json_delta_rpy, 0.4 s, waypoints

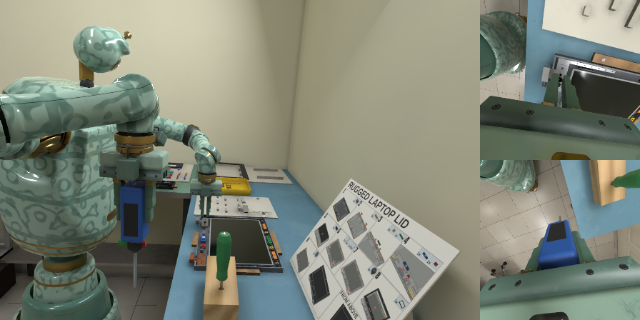R 363 -363 247, 0 0 -100, 100 1 0, 42. L 420 179 42, 0 1 -100, 99 12 0, 8. Base. Camera 572 -924 488, -3 98 -21, 100 5 7

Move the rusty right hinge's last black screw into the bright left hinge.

{"right": {"position": {"x": -0.3, "y": -0.2, "z": 1.0}, "grip": 0.29}, "left": {"position": {"x": 0.6, "y": -0.1, "z": -2.8}, "rotation": {"roll": 0.0, "pitch": -0.1, "yaw": -0.2}, "grip": 0.07}}
